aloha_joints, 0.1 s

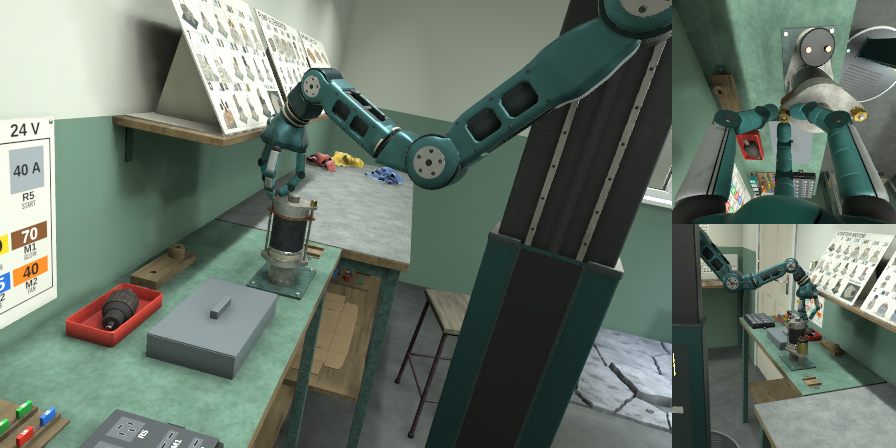R joints 93 33 82 -7 -73 -168, 46 -552 217, 2 -7 -100, 25 97 -6, 17, tips 0 -17 152, 15 8 152, -14 8 153. Torso joints 812. Base. Camera 821 -28 462, -86 -41 -31, -47 86 18
[1.616, 0.581, 1.438, -0.119, -1.267, -2.930, 0.11, 0.000, -0.017, 0.152, 0.015, 0.008, 0.152, -0.014, 0.008, 0.153, 0.812, 0.000, 0.000, 0.000]

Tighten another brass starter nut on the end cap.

[1.616, 0.582, 1.437, -0.120, -1.267, -2.929, 0.06, 0.000, -0.013, 0.152, 0.011, 0.007, 0.152, -0.009, 0.005, 0.152, 0.812, 0.000, 0.000, 0.000]
